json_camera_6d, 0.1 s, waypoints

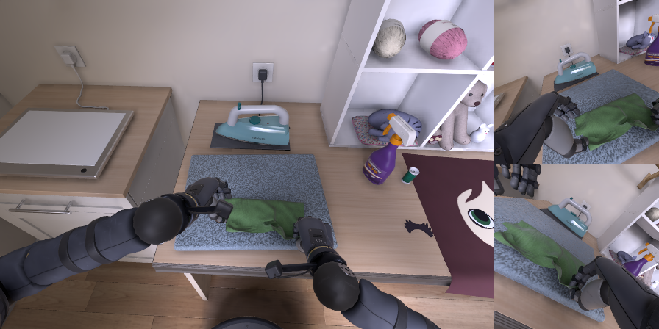R 136 193 615, -2 43 90, 6 -90 43, 0, tips 15 42 123, 23 54 124, 6 54 124, -10 43 56, -22 42 51. L -55 103 576, 35 53 77, -4 83 -56, 45, tips 15 -17 124, 21 -77 125, 4 -77 125, -13 -78 122, -28 -79 110. Base. Head 0 50. Camera 1378, 0 -64 -77
{"right": {"position": [0.136, 0.193, 0.615], "rotation": [-0.998, -0.066, 0.012, 0.065, -0.899, 0.433], "gripper": 0.000, "thumb": [0.015, 0.042, 0.123], "index": [0.023, 0.054, 0.124], "middle": [0.006, 0.054, 0.124], "ring": [-0.010, 0.043, 0.056], "little": [-0.022, 0.042, 0.051]}, "left": {"position": [-0.055, 0.103, 0.576], "rotation": [0.937, -0.164, -0.309, -0.039, 0.830, -0.556], "gripper": 0.045, "thumb": [0.015, -0.017, 0.124], "index": [0.021, -0.077, 0.125], "middle": [0.004, -0.077, 0.125], "ring": [-0.013, -0.078, 0.122], "little": [-0.028, -0.079, 0.110]}, "base": [0.000, 0.000, 0.000], "head": [0.000, 0.874]}

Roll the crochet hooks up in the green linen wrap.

{"right": {"position": [0.140, 0.194, 0.615], "rotation": [-0.999, -0.040, -0.008, 0.034, -0.913, 0.406], "gripper": 0.000, "thumb": [0.016, 0.047, 0.121], "index": [0.023, 0.051, 0.123], "middle": [0.006, 0.052, 0.123], "ring": [-0.010, 0.043, 0.056], "little": [-0.021, 0.041, 0.051]}, "left": {"position": [-0.055, 0.103, 0.576], "rotation": [0.937, -0.161, -0.309, -0.041, 0.830, -0.557], "gripper": 0.045, "thumb": [0.015, -0.017, 0.124], "index": [0.021, -0.077, 0.125], "middle": [0.004, -0.077, 0.125], "ring": [-0.013, -0.077, 0.122], "little": [-0.028, -0.079, 0.110]}, "base": [0.000, 0.000, 0.000], "head": [0.000, 0.872]}
